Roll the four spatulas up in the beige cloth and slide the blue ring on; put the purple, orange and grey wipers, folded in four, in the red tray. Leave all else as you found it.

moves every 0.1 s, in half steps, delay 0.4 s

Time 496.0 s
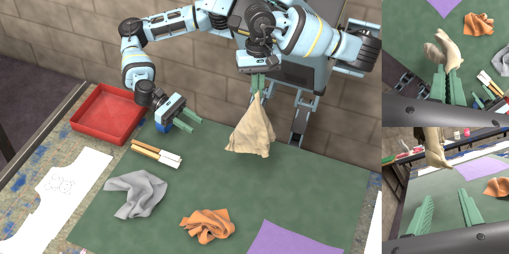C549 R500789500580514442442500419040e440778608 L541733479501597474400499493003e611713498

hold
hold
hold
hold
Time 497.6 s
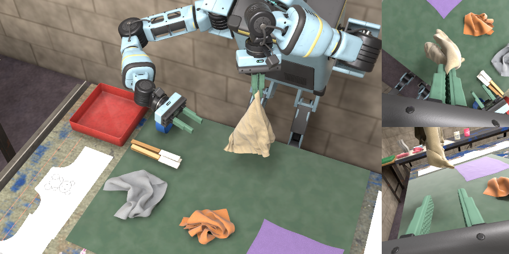C549 R500789500580514442442500419040e440778608 L541733479501597474400499493003e611713498

R526498467500494500511e510522460
R531498461500494500500e514528450 L501500499501500499500
R530500462500494500505e515526454
R530500462500494500500e518524451 L499500501
R528500464500496500505e520522453
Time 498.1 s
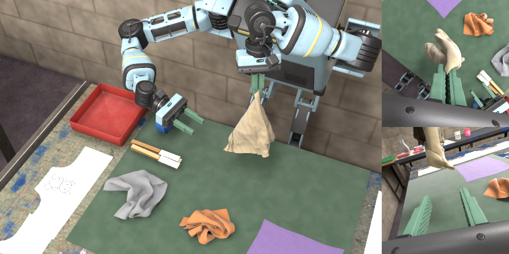C549 R502789498581514443443500418051e440779606 L541733479501596474400499493003e611713498

R530500462500496500500e522524453
R527498465500496500500e523522455
R516498480500496500500
hold
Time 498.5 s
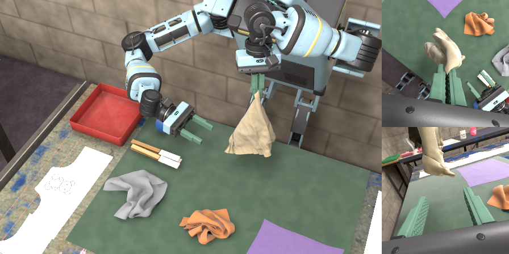C549 R509789489584514447447500415061e444785595 L541733479502597474400500493003e610712498

R499500499
hold
hold
hold
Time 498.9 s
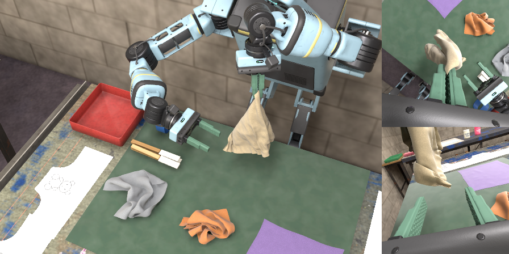C549 R514788483585514450450500414061e448789586 L541733479502597474400500493003e610712498

hold
hold
hold
hold
hold
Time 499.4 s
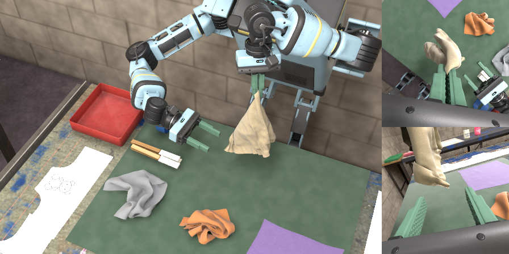C549 R513789483585514450449500414061e448789586 L541733479502597474400500493003e610712498

hold
hold
hold
hold
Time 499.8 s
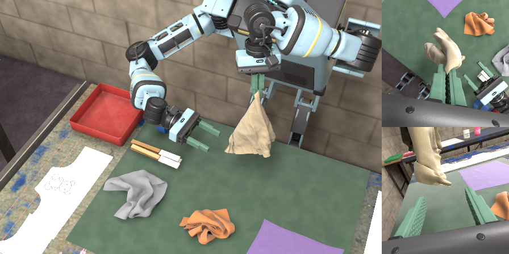C549 R513789483585514450449500414061e448789586 L541733479502597474400500493003e610712498

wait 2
R501500499488498507496
R503502497474496516493
R504502496468496519500
R504500496468496519496
R506502497468494519500
R507502496468494519497e505508494
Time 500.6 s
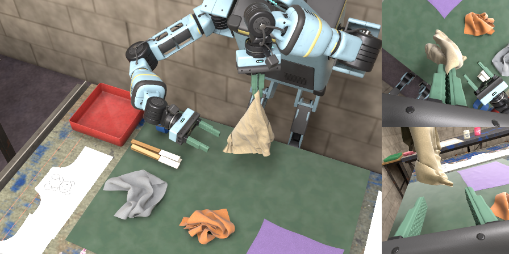C549 R513789483585514450450495414058e449789586 L541733479502597474400500493003e610712498

R505500494468496519500e504506496
R504502496468496519497e507508496
R504502496469494518500
R504502496469494518496
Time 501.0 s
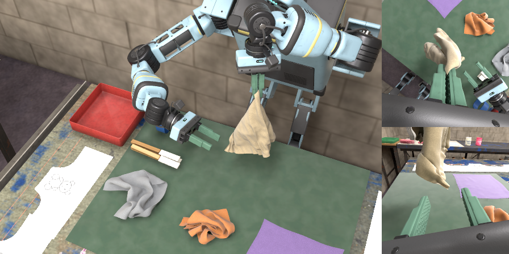C549 R514789482585515450456467416050e450792585 L541733479502597474400500493003e610712498

R504502496468496519500
R504502496468496519497
R504502496469494518500e504508496
R505502494471496517500
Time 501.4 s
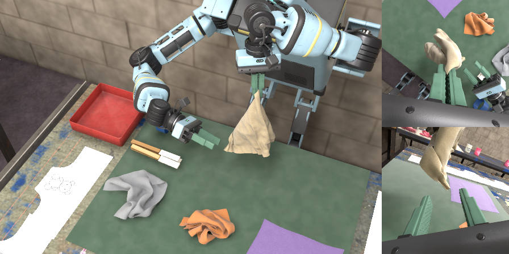C549 R515789481585515450466442426044e452794583 L541733479502597474400500493003e610712498

R514500491482498511500
R522498488
R526500486
R526502486
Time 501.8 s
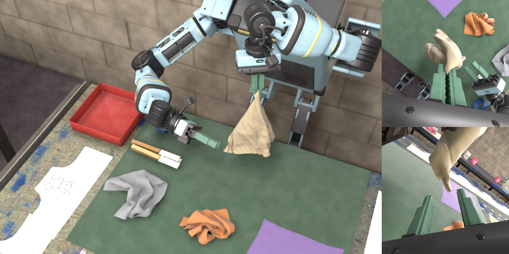C549 R516790480585515450479421442037e453797582 L541733479502597474400500493003e610712498

R526502486
R524502486
R514500494
hold
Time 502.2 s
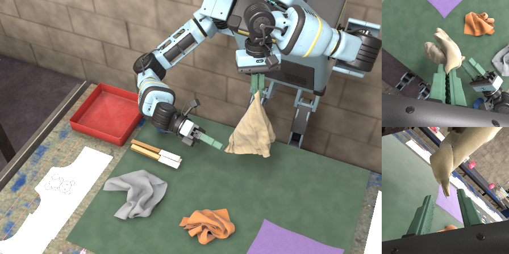C549 R521790478585514449484416448037e456798579 L541733479502597474400500493003e610713498

R500500500
R500500500500500500488
R500500500
hold
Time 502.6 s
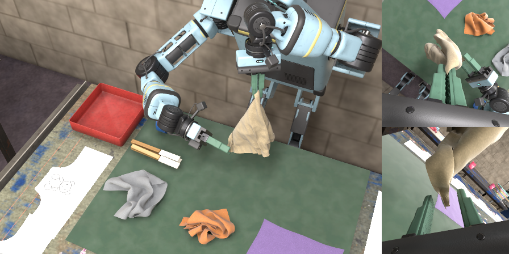C549 R526790475585514449483416448037e458798576 L541733479502597474400500493003e610713498

hold
R500500500500500500488
hold
R500500500500500500494
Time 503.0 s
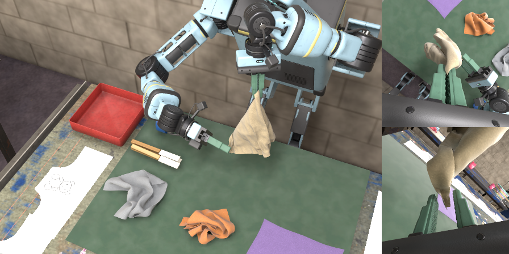C549 R526790475585514449483416448025e458798576 L541733479502597474400500493003e610713498

R500500500500500500494
R500500500500500500495
hold
hold
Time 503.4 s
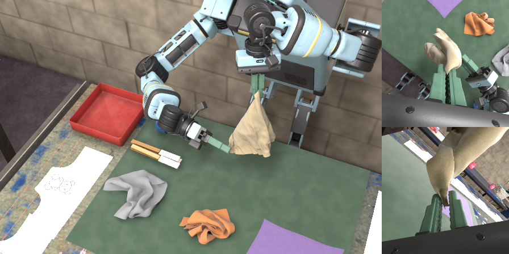C549 R526790475585514449483416448006e458798576 L541733479502597474400500493003e610713498

hold
hold
hold
hold
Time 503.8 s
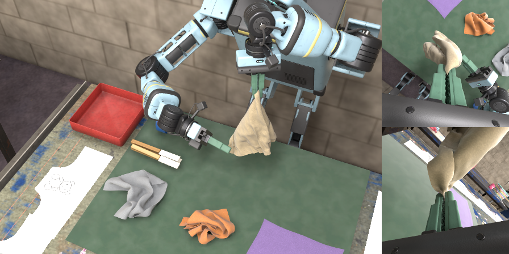C549 R526790475585514449483416448002e458798576 L541733479502597474400500493003e610713498

hold
hold
hold
hold
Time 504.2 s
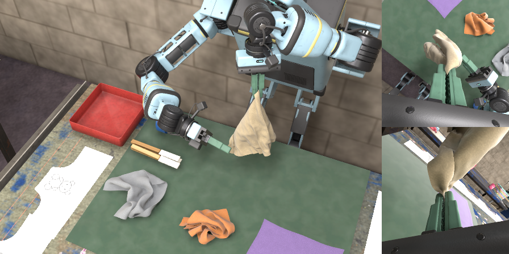C549 R526790475585514449483416448002e458798576 L541733479502597474400500493003e610713498

hold
R485500510510500504500e483476509 L497508500500514500500
R470498521521502506500e471458517 L494516500500530500500
R464494524523502508500e469456518 L494520500500536500500
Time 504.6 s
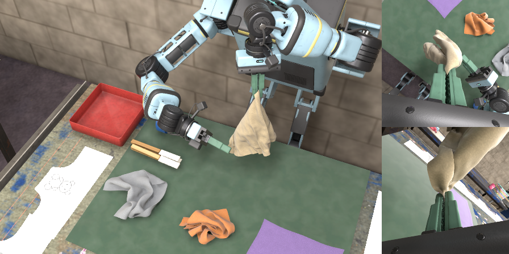C549 R526790475585514449483416448002e458798576 L541733479502597474400500493003e610713498

R467496524523500508500 L493520502500538500500
R467498524524500506500 L493518502501536501500
R465496525524500506500 L496520502501536501500
R467496524524500509500 L494520500500536500500
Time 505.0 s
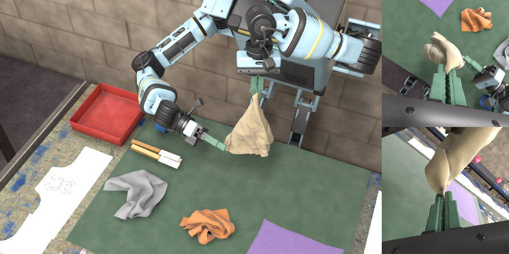C549 R521790478584522450485421440002e454794578 L540735479498597474400500508003e612713497

R467496524524500509500 L493518502500536500500
R464498524523500508500 L494518503501536501500
R465496525523500508500e488466510 L494520503500536500500e514512488
R467488524523506508500e486460512 L493520502500536500500
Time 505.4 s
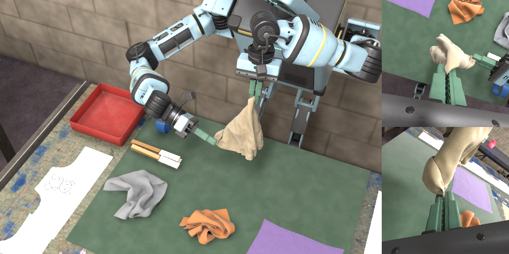C549 R514789483582535455489432427002e449786581 L539740479491597476406500535003e615717493

R467480524522510509500 L494518503500536500500
R467478524522510509500 L494518503501536501500
R468478522522510509500 L494516503501536501500
R467478524520510511500 L493518502500536500500
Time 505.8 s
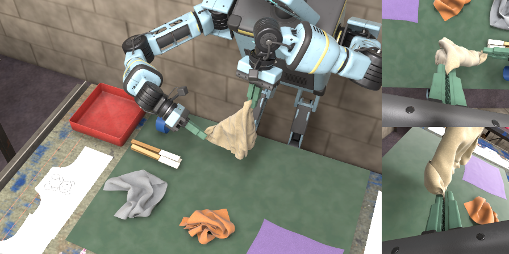C549 R507788488579546461492444417002e446779584 L538743480485597479418500557003e617721490

R467478524520510511500 L493518504500536500500
R467476524522510509500 L493518504500536500500
R467478524523510511500 L494518503500536500500
R467478524522510512500e497464506 L494518503500534500500e503514494
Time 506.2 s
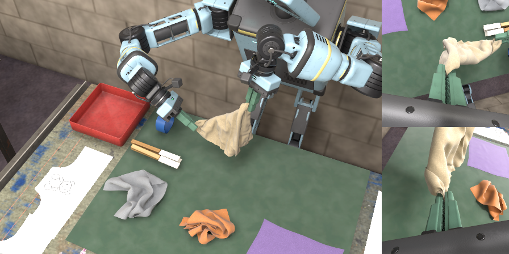C549 R498783494572559463488459410002e444771587 L536748481479597485439500580003e619725487

R468478522520512511500e497464506 L494518503500534500500e503512494
R477476519519512509500 L496514504500534500500
R482474513517512511500 L494514503501532501500
R486476512516514512500 L496514502501532499500
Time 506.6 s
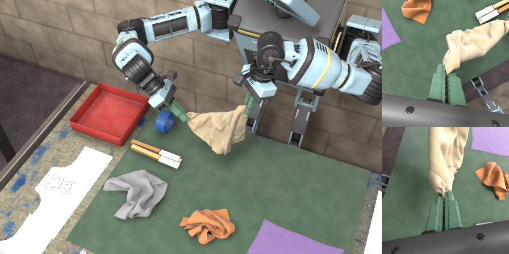C549 R491778499564570469483473405002e443765589 L535752481476597491464500593003e619730485

R488474510516514512500 L497514500500532500500
R486472512516512512500 L494514503500532500500
R486472512516512512500 L496514502500530500500
R486474512516514512500 L496514502500530500500
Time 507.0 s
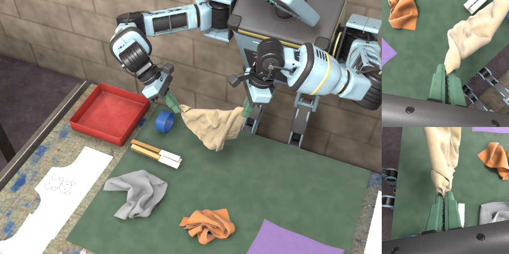C549 R486772503555579473475485404002e443758589 L534755482474597497489500599003e619733484

R486474512516514512500 L497512503500532500500
R486474512516514512500 L497512503500532500500
R488476510516512512500 L496512502500528500500e497506500
R493484507509508508500 L497508503500518500500
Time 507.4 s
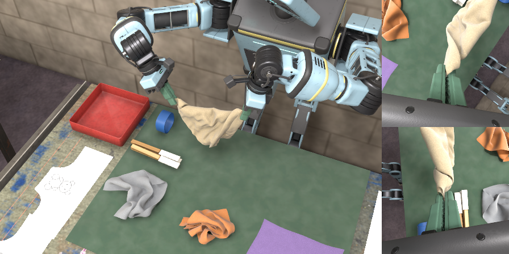C549 R482766506544587478466493406002e444751588 L533758482474597503513500599003e618737483

R497494503503502503500
R499500501 L500500500
Re500496503
hold
